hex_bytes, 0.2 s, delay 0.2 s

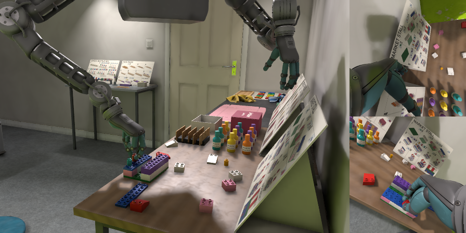R -125 332 886, 5 100 0, 91 -4 -41, 6, tips 15 35 124, 24 54 125, 6 58 125, -10 43 56. L 348 82 999, -16 89 43, -30 -46 83, 96, tips 15 12 123, 21 -106 124, 4 -106 125, -13 -107 122. Base. Camera 390, 0 22 97, 100 -2 0

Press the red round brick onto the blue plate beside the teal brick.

800800800800800800FFF8008008008008008008037F17FF7F380C801800800800800800800000800800800800800800800800800800800800800800800
